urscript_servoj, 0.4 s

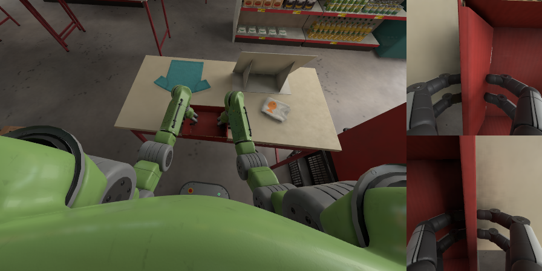R joints -14 6 30 63 137 124 -121, 524 -89 4, 0 0 -100, 4 -100 0, 7, tips 18 -13 129, 18 10 128, -18 10 128, -18 -13 130. L joints -5 -11 68 35 37 -113 134, 515 156 21, 0 -1 -100, 3 -100 1, 32, tips 19 25 130, 18 -23 129, -18 -23 129, -18 25 130. Torso joints 735. Base. Camera 94 7 759, 42 5 -91, 11 -99 0
servoj([-0.2408, 0.1129, 0.5256, 1.1004, 2.3872, 2.1607, -2.1182]) # right
rq_move(241) # right
set_thumb([0.018, -0.013, 0.129]) # right
set_index([0.018, 0.010, 0.128]) # right
set_middle([-0.018, 0.010, 0.128]) # right
set_ring([-0.018, -0.013, 0.130]) # right
servoj([-0.0923, -0.1956, 1.1937, 0.6177, 0.6515, -1.9700, 2.3439]) # left
rq_move(190) # left
set_thumb([0.019, 0.025, 0.130]) # left
set_index([0.018, -0.023, 0.129]) # left
set_middle([-0.018, -0.023, 0.129]) # left
set_ring([-0.018, 0.025, 0.130]) # left
set_torso([0.735])
set_base([0.000, 0.000, 0.0000])

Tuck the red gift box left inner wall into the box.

servoj([-0.2393, 0.1124, 0.5229, 1.0998, 2.3900, 2.1568, -2.1174]) # right
rq_move(243) # right
set_index([0.018, 0.008, 0.128]) # right
set_middle([-0.018, 0.008, 0.128]) # right
set_ring([-0.018, -0.011, 0.129]) # right
servoj([-0.0870, -0.1965, 1.1895, 0.6192, 0.6486, -1.9656, 2.3350]) # left
rq_move(231) # left
set_thumb([0.019, 0.021, 0.128]) # left
set_index([0.018, -0.017, 0.127]) # left
set_middle([-0.018, -0.017, 0.127]) # left
set_ring([-0.018, 0.017, 0.127]) # left
set_base([0.000, 0.000, 0.0002])
